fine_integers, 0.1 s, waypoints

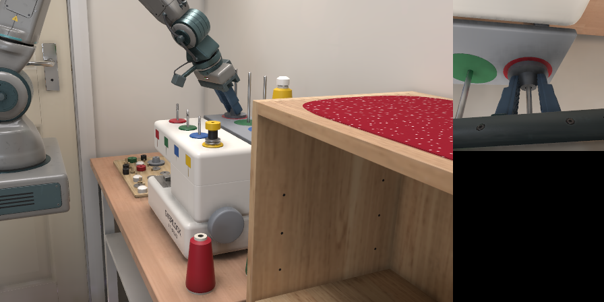R 573 -81 951, 53 10 -84, -20 98 -1, 23. Camera 114 -1116 1160, 38 88 -27, 92 -39 2
57266,-8125,95136,-2641,25593,690,2296

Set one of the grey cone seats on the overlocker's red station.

57254,-8141,94968,-2649,25646,683,12
